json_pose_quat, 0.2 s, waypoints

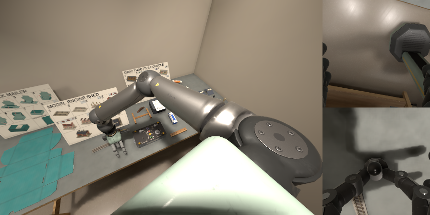R 521 21 38, -1 -1 -100, -99 17 1, 14, tips 0 -17 145, 23 77 146, 0 15 146, -23 77 145. L 317 484 384, 0 0 -100, 0 -100 0, 126, tips 0 76 145, 23 -74 147, 0 -74 147, -23 -74 147. Base. Head -34 49. Camera 119 -41 739, 54 -37 -75, -57 -82 0
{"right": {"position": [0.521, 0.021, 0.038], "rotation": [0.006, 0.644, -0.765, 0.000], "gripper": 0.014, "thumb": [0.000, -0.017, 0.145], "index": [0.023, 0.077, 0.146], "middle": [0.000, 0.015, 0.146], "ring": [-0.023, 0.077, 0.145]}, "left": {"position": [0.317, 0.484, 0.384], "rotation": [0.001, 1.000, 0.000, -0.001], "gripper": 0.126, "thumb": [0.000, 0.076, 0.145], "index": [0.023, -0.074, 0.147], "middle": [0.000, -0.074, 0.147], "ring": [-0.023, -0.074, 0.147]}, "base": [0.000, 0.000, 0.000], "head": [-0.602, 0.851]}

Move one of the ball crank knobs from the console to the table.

{"right": {"position": [0.522, 0.022, 0.023], "rotation": [0.009, 0.644, -0.765, -0.004], "gripper": 0.000, "thumb": [0.000, -0.012, 0.143], "middle": [0.000, 0.007, 0.143], "ring": [-0.023, 0.077, 0.146]}}
